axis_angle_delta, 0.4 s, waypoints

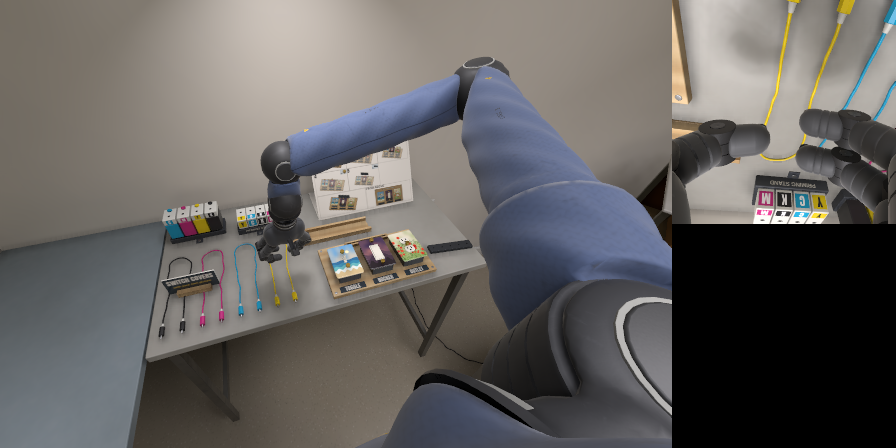R 696 -217 976, 31 0 -95, 12 99 4, 20, tips 0 -22 158, 15 20 160, -15 20 160. Base. Head -32 43. Camera 127 -51 1632, 62 -38 -69, -53 -85 0

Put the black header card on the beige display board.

position: 3.1 8.5 0.1; rotation: -0.22 0.09 0.97 26.9; gripper: 2.0; thumb: 0.0 0.0 0.0; index: 0.0 -0.1 0.0; middle: 0.0 -0.1 0.0
base: 0.0 0.0 0.0
